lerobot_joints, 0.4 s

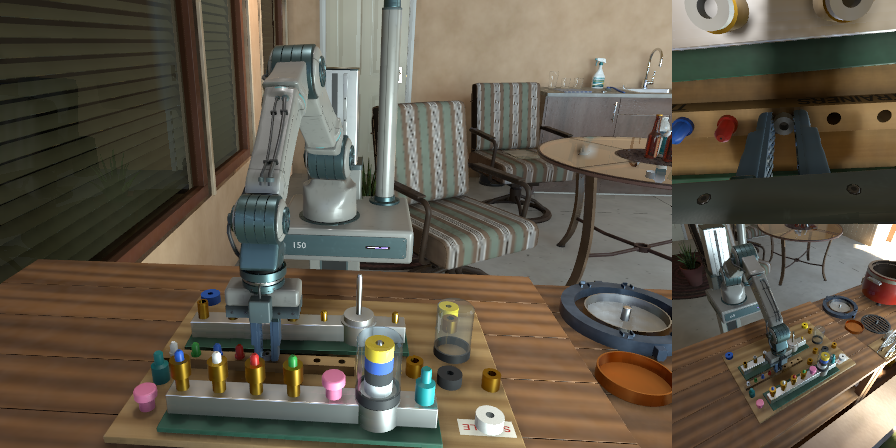R joints 7 48 4 81 -4 51 -4, 665 -46 843, 1 0 -100, -4 100 0, 15. Torso joints 477. Base. Camera 1330 114 1308, -94 -7 -34, -8 100 0
{"j1.pos": 6.8, "j2.pos": 47.9, "j3.pos": 3.9, "j4.pos": 80.5, "j5.pos": -3.7, "j6.pos": 51.2, "j7.pos": -4.2, "grip.pos": 14, "t1.pos": 476.5, "forward.pos": 0.0, "left.pos": 0.0, "turn_left.pos": 0.0}

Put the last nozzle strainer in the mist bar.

{"j1.pos": 8.6, "j2.pos": 42.3, "j3.pos": 4.1, "j4.pos": 81.5, "j5.pos": -3.3, "j6.pos": 55.8, "j7.pos": -6.1, "grip.pos": 11, "t1.pos": 476.5, "forward.pos": 0.1, "left.pos": 0.0, "turn_left.pos": 0.0}
